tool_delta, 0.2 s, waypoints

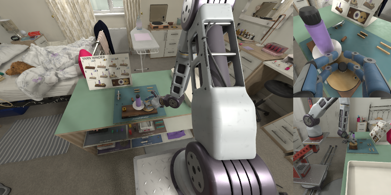R 1 580 455, -65 64 42, 54 -1 84, 12, tips 18 -17 144, 18 11 143, -18 20 147, -18 -17 145. Base. Head -10 49. Camera 1456, 0 75 66, 100 0 0

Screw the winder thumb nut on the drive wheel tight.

R500500500498500502488t500523489i500471482m500461477r500536479 B500500500 E500500
